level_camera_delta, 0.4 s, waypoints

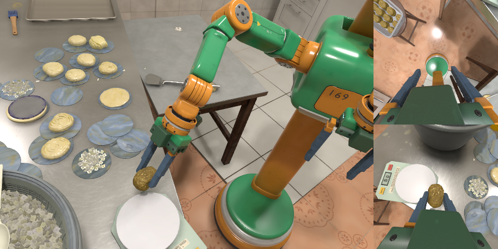R -28 527 318, -38 85 -36, -67 1 74, 37. L 365 432 317, 0 100 0, -89 0 46, 80. Camera 1394, 9 73 68, 99 -12 0

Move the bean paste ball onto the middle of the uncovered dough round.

R461498595501527500499 L500500500500500500500
